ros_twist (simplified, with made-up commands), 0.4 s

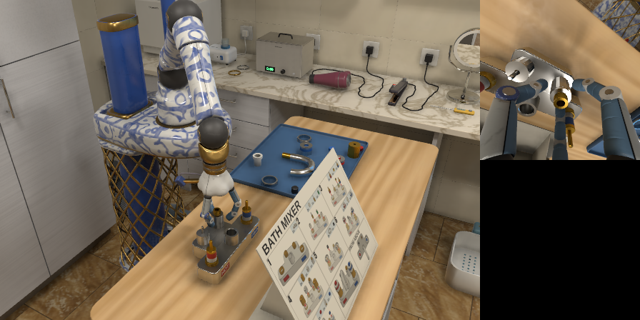R 429 -327 75, 0 1 -100, -2 100 1, 45, tips 0 -31 147, 26 16 146, -26 15 147. Base. Camera 959 -1096 810, -44 74 -52, 86 50 -2

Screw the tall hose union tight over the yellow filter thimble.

twist: {linear: {x: 0.001, y: 0.001, z: -0.001}, angular: {x: 0.00, y: 0.00, z: -0.08}}
gripper: {position: 0.029}
thumb: {thumb_x: 0.000, thumb_y: 0.014, thumb_z: -0.002}
index: {index_x: -0.012, index_y: -0.008, index_z: -0.002}
middle: {middle_x: 0.014, middle_y: -0.011, middle_z: -0.001}
cmd_vel: {linear: {x: 0.000, y: 0.000}, angular: {z: 0.000}}
